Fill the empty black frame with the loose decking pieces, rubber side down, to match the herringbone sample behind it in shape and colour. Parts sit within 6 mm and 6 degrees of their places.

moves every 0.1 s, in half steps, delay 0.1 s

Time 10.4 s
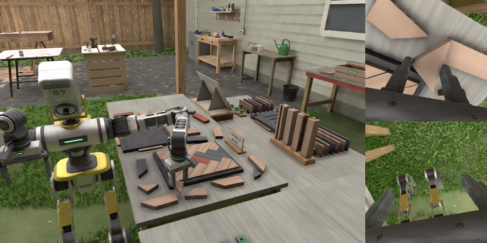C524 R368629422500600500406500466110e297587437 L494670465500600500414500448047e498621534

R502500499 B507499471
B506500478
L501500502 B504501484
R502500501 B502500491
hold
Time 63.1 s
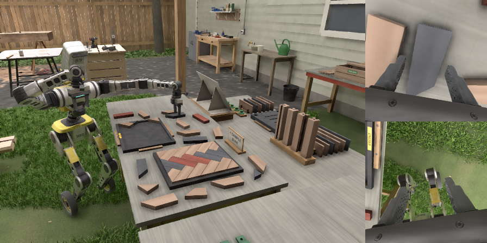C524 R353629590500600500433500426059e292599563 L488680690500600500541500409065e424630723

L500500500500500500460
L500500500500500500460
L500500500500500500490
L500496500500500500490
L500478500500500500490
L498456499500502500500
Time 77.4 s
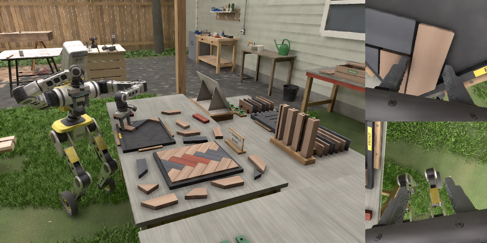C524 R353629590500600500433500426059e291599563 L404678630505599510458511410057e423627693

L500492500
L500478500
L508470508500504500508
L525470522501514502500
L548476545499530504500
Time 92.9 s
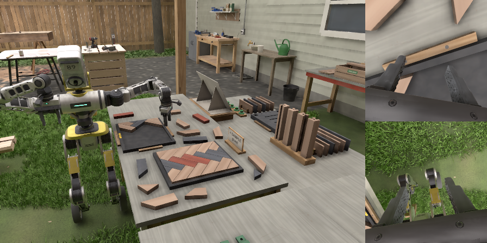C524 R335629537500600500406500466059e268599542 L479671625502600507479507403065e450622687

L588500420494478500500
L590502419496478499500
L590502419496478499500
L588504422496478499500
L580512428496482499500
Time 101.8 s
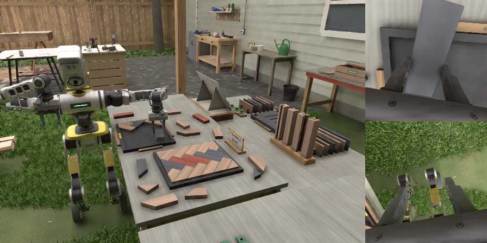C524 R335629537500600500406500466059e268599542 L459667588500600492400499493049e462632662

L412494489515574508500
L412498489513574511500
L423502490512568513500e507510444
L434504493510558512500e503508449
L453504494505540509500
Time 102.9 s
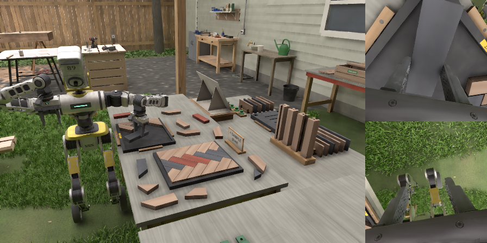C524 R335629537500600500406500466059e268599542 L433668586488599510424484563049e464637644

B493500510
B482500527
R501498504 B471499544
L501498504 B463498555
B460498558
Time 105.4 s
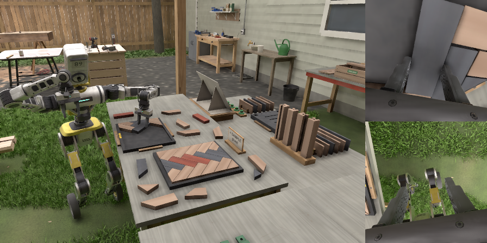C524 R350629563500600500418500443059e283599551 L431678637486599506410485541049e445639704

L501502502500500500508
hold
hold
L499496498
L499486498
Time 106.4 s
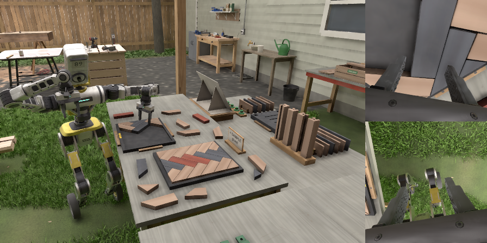C524 R350629563500600500418500443059e283599551 L437672645488599506414487550065e442635712

L566494596495534497500
L568498597495534495500
L569500599495534495500
L569500599495536495500e444474559
L568500597496536495500
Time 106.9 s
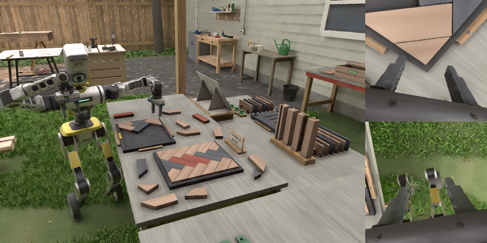C524 R350629563500600500418500443059e283599551 L456671672493600503434493575065e427624734

L568502597496536495500
L567502600496536495500
L566502598496534495500
L561512587498532494500
L552524575498528494500e491502507
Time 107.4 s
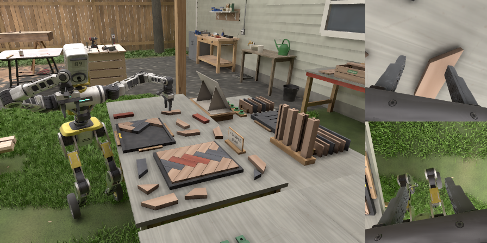C524 R350629563500600500418500443059e283599551 L474672698498600501461499592065e417621741

L537528552499520496500e493510506
L523522531499512496500
L510512512501506498500
L503504503
hold
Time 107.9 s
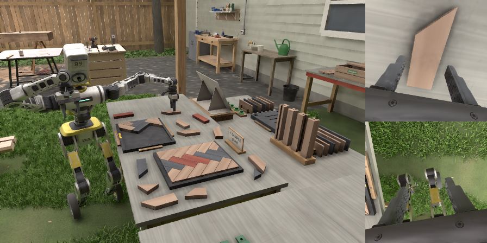C524 R350629563500600500418500443059e283599551 L480677706500600500471500596065e417622742

hold
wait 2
L499500498
L499500496
hold
hold
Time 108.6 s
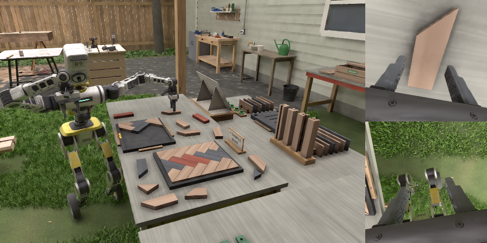C524 R350629563500600500418500443059e283599551 L480677706500600500471500596065e417622742

hold
L500516500
L500530500
L502522499
L502506499500498500494
L500500500
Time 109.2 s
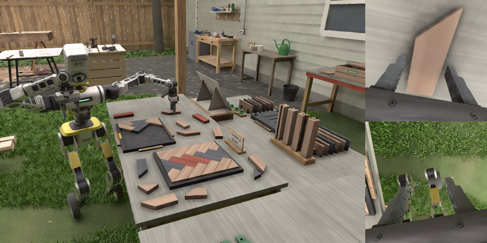C524 R350629563500600500418500443059e283599551 L480681706500600500471500596065e417622741

L498500501500500500494
hold
L501500502500500500494
hold
L500500500500500500494
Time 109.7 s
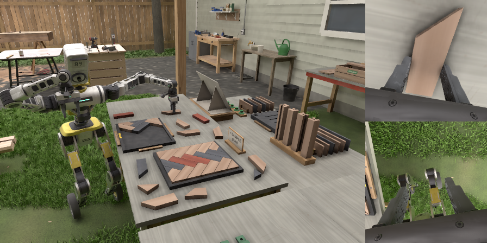C524 R350629563500600500418500443059e283599551 L480681706500600500471500596049e417622742

hold
L500496500
L500478500
L499456498500498500500
L496448485500486500500
L489450466500470500500
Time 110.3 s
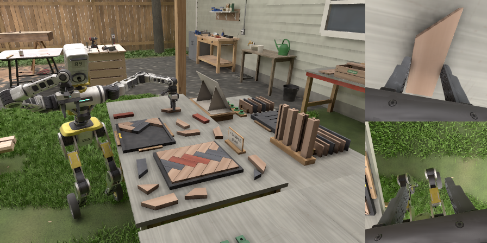C524 R350629563500600500418500443059e283599551 L479673705500600500466500594049e417621741

L480462441502446499500
L472476423503426497500e524508483
L468488413503418497500
L467496412501416498500
L467500412501414496500
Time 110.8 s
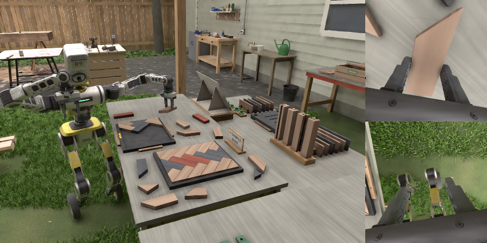C524 R350629563500600500418500443059e283599551 L472667684501600503415499553049e424623736

L467500412503414495500
L467500412501414496500
L467500412500414494500
L467500412502414493500
L467500412500414494500
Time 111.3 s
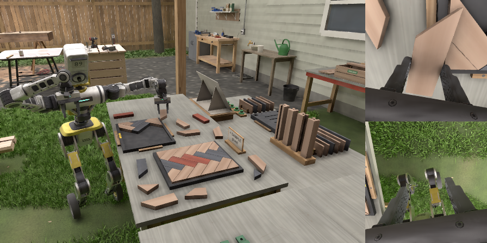C524 R350629563500600500418500443059e283599551 L462667660503600507403505474049e437630721

L469500411500414492500
L468500413499416490500e539528415
L470506421500424492500e529518424
L476510434500436494500e520506438
L483512453499454496500e512502459
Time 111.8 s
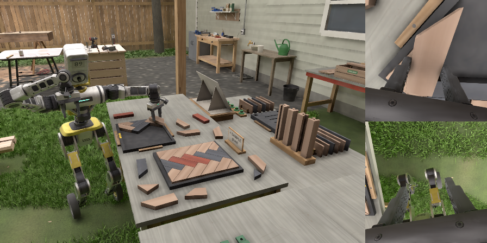C524 R350629563500600500418500443059e283599551 L454669637504599510446511416049e446637700

L490510472499472496500e506496478
L494506487499486498500e502496493
L499502496
L500500500
hold
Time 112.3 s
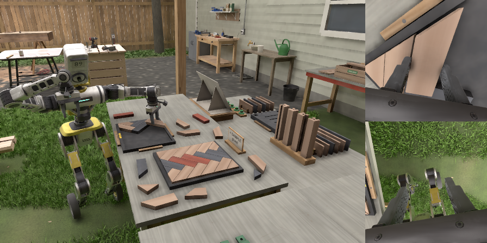C524 R350629563500600500418500443059e283599551 L453671634504599510458511410049e447636697

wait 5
L500502500
L500508500
L500522500
L501534502
L500532508
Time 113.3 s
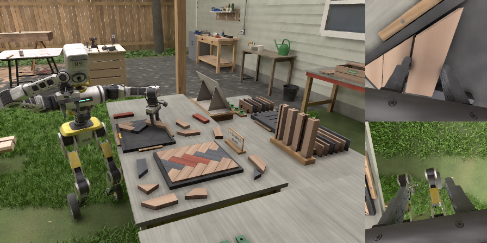C524 R350629563500600500418500443059e283599551 L453674634504599510458511410049e447638698

L499520513
L500510508
hold
hold
hold
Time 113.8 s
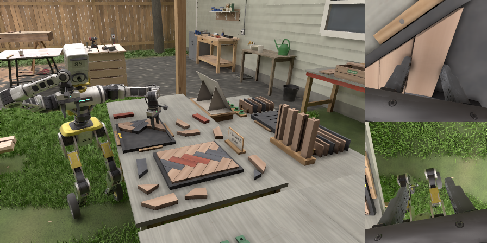C524 R350629563500600500418500443059e283599551 L453678635504599510458511410049e446638700

L500500500499500498510
L500500500499500498509
hold
hold
L500492500
L500478500
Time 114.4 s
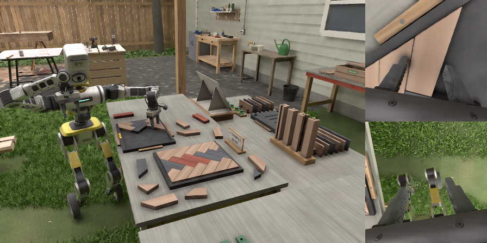C524 R350629563500600500418500443059e283599551 L453678635505599510458511410058e446638700

L511472503501502502508
L530476510499508502500
L560484521497518503500
L592490533495530505500
L612496538493536506500
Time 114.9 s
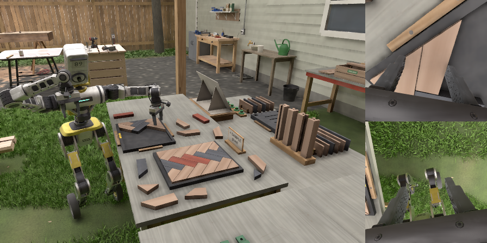C524 R350629563500600500418500443059e283599551 L463672639504600508449509415066e446636703

L619498540493538504500
L614506539495536504500
L601516534494532502500
L578522526494526500500
L552520517496518499500
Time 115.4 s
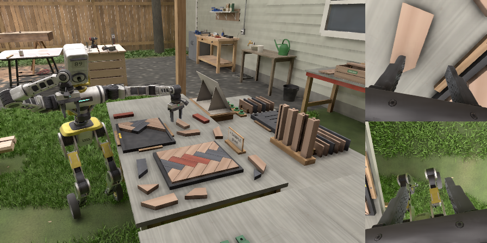C524 R350629563500600500418500443059e283599551 L492674649500600501424501435066e446636700

L529516509
hold
L502502499500502500500
hold
hold
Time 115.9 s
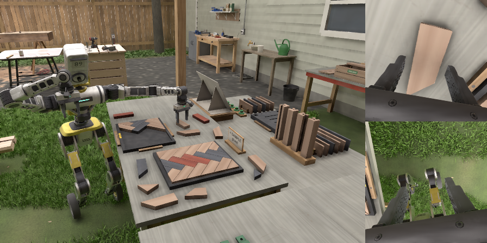C524 R350629563500600500418500443059e283599551 L498677650500600500420500440066e447637699

L498516499
L498530499
L500522500
L500506500502500499494
hold
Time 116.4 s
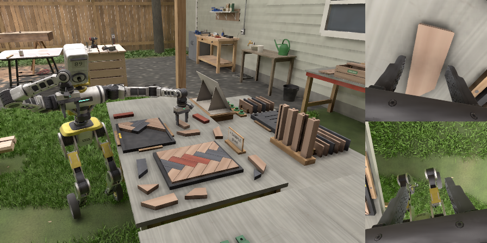C524 R350629563500600500418500443059e283599551 L498681650500600500420500440066e446638700

hold
hold
hold
hold
L500500500498500501494
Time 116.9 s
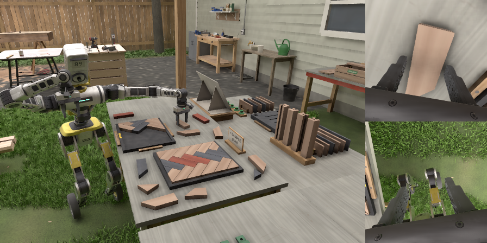C524 R350629563500600500418500443059e283599551 L498681650500600501420501440060e446638699

hold
L500500500500500500494
hold
L500500500500500500494
hold
L500498500
L500478500
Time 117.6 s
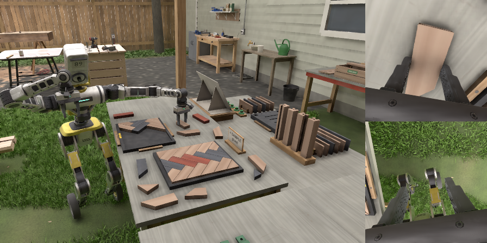C524 R350629563500600500418500443059e283599551 L498681650500600500420500440049e446638700

L498456499
L481446491502498499500
L462446482502494499500
L434460471502488499500
L408476461504484499500
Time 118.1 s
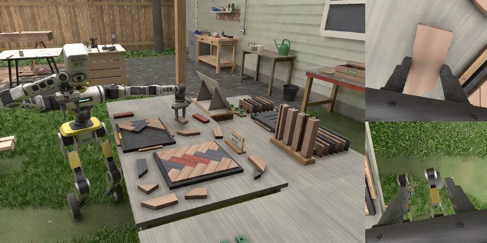C524 R350629563500600500418500443059e283599551 L492669647501600501422501438049e446635700

L397488456504484499500e498496509
L394496453504482499500e500498500
L394500453504482499500e503502489
L394500453504482499500
L394500453502482499500
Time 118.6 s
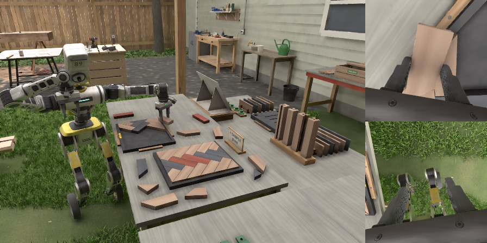C524 R350629563500600500418500443059e283599551 L463667635503600505433506426049e447635698

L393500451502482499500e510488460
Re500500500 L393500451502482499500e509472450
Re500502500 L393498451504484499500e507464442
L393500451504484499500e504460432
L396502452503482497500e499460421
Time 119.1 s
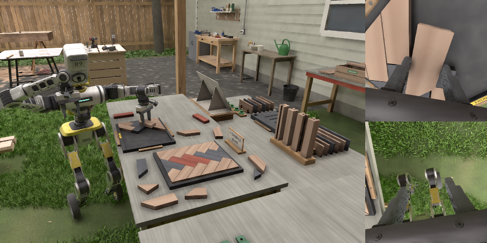C524 R350629563500600500418500443059e283600551 L434667622504600508446509416049e449628683

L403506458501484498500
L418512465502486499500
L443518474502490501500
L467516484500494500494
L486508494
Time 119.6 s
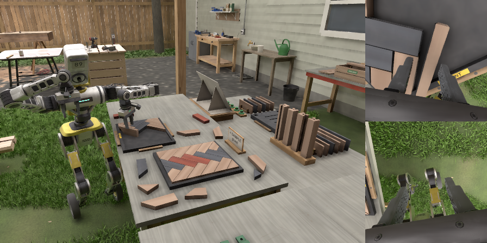C524 R350629563500600500418500443059e283600551 L412670613505599511458512410043e447626667

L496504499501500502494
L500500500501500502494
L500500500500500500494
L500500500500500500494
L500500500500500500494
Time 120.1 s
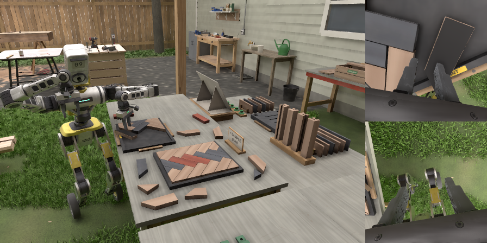C524 R350629563500600500418500443059e283600551 L411670613505599511458512410025e447626667

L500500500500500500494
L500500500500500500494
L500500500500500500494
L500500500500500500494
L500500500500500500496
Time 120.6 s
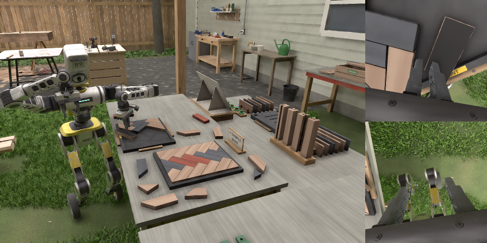C524 R350629563500600500418500443059e283600551 L411670613505599511458512410010e447626667

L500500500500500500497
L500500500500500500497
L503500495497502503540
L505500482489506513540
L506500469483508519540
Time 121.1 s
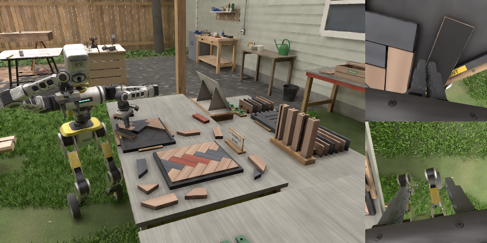C524 R350629563500600500418500443059e283600551 L411670612503600509457509410035e447627668

L507500467479510522527
L507500471482508517500
L505500486490504509500
L501500496
hold
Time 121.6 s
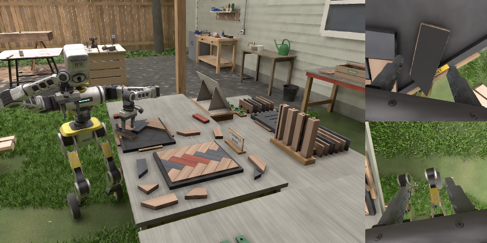C524 R350629563500600500418500443059e283600551 L413670605488599495451490413072e448630672

hold
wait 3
L498522499500504500493
L495540497500506500500
L496540499
L498528499
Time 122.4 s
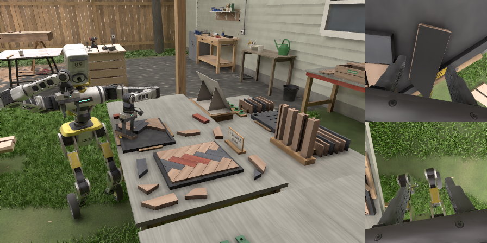C524 R350629563500600500418500443059e283600551 L412676605488599496449490415065e448632672

L500516500
L500506500500500500460
L500500500500500500460
L500500500501500502490
L500500500501500502490
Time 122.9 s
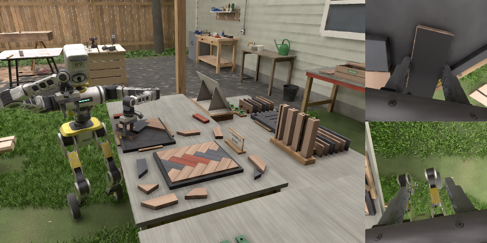C524 R350629563500600500418500443059e283600551 L412679605488599496449490415048e448633672

L500496500500500500490
L500476500
L500452500
L499434498
L500422500500498500500
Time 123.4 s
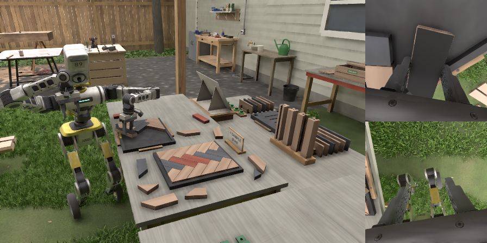C524 R350629563500600500418500443059e283600551 L412672605488599496449490415048e448630671

L510416499502488499500
L522416496506472498500
L535436492507452496500
L547460491509436493500e494462502
L556482491509428493500e493460506
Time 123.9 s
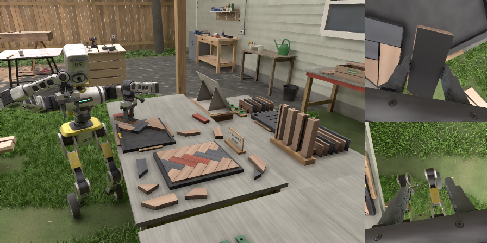C524 R350629563500600500418500443059e283600551 L418652603491600497475495403048e447620669

L558494490508428492500e495472505
L552500492506434492500
L544500494504442493500
L530500496503460495500
L518500497501476496500
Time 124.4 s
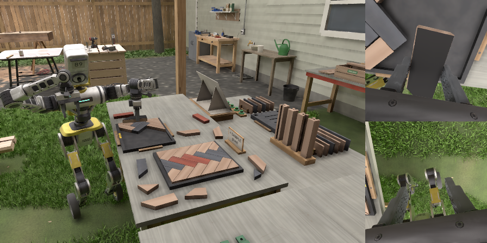C524 R350629563500600500418500443059e283600551 L432651601498600500535500406048e446616669

L508500498
L502498499500498500500
hold
hold
hold
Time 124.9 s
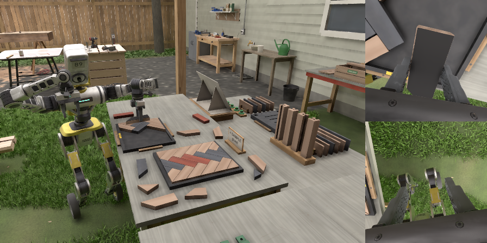C524 R350629563500600500418500443059e283600551 L433651601500600500542500409048e446616669

R504502499
R512508497499504496500
R521514494499506490500
R531522491500510485500
R544528488499512482500
R554532485500514477500e500514494
